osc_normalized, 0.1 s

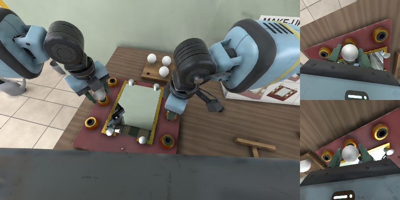R 385 -74 871, 0 0 -100, -91 41 0, 52. L 438 202 872, 0 1 -100, 73 -69 0, 51. Base. Camera 203 3 1232, 52 2 -85, 4 -100 0

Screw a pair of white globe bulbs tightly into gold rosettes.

[0.002, 0.004, -0.003, 0.000, 0.000, -0.283, 0.24, 0.000, 0.000, 0.000, 0.001, 0.001, -0.217, 0.24, 0.000, 0.000, 0.000]
